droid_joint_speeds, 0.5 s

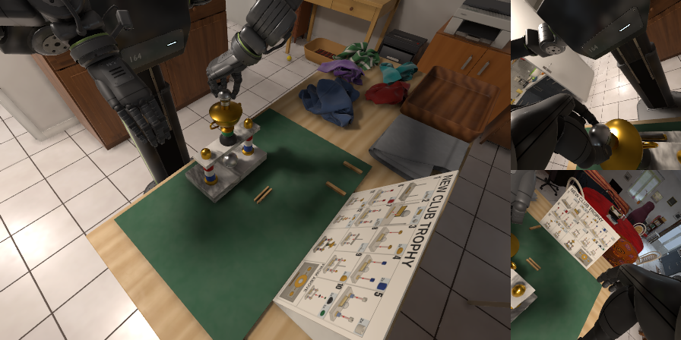R joints 147 61 -128 139 85 -69 72, 403 -197 354, -7 -2 -100, 100 4 -7, 81, tips 13 -13 102, 18 92 103, 3 92 104, -11 92 101, -23 89 85. L joints 103 24 -97 94 139 -79 -80, 404 1 317, 0 -1 -100, 81 58 -1, 16, tips 13 -20 104, 14 -59 105, 5 -38 53, -8 -36 48, -18 -35 43. Torso joints 777. Base. Camera 777 -321 657, -39 47 -79, 74 67 3

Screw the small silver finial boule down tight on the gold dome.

[0.00, 0.00, 0.00, 0.00, 0.00, 0.00, 0.00, 0.00, 0.000, 0.000, 0.000, 0.000, 0.000, 0.000, 0.000, 0.000, 0.000, 0.000, 0.000, 0.000, 0.000, 0.000, 0.000, 0.06, 0.14, -0.05, 0.19, -0.06, 0.32, 0.40, 0.77, -0.001, 0.039, 0.010, -0.004, -0.039, 0.010, 0.000, 0.000, 0.000, 0.000, 0.000, 0.000, 0.000, 0.000, 0.000, 0.000, 0.000, 0.000, 0.000]
